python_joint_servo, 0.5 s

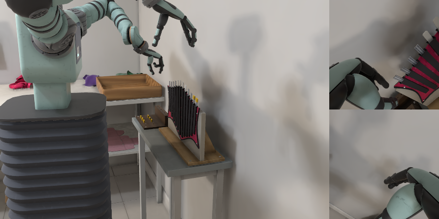R joints 134 113 -108 132 -114 85 -159, 359 -334 483, 0 0 -100, 100 0 0, 81, tips 13 -10 103, 18 89 104, 3 90 105. L joints 89 87 -103 143 60 -83 126, 386 275 289, 9 5 -99, -98 -20 -10, 11, tips 13 -23 104, 13 -56 105, 5 -37 62. Torso joints 361. Base. Camera 201 -1249 581, 14 95 -29, 99 -15 0
right.servo_j([2.337, 1.974, -1.888, 2.312, -1.981, 1.490, -2.775])
right.gripper.move(0.081)
right.move_thumb(0.013, -0.010, 0.103)
right.move_index(0.018, 0.089, 0.104)
right.move_middle(0.003, 0.090, 0.105)
left.servo_j([1.559, 1.520, -1.795, 2.498, 1.052, -1.447, 2.206])
left.gripper.move(0.011)
left.move_thumb(0.013, -0.023, 0.104)
left.move_index(0.013, -0.056, 0.105)
left.move_middle(0.005, -0.037, 0.062)
torso.move(0.361)
base.move(0.000, 0.000, 0.000)

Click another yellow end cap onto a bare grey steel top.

right.servo_j([2.335, 1.971, -1.890, 2.310, -1.983, 1.488, -2.773])
left.servo_j([1.276, 1.776, -1.876, 2.427, 0.563, -1.029, 2.052])
left.move_thumb(0.012, -0.023, 0.105)
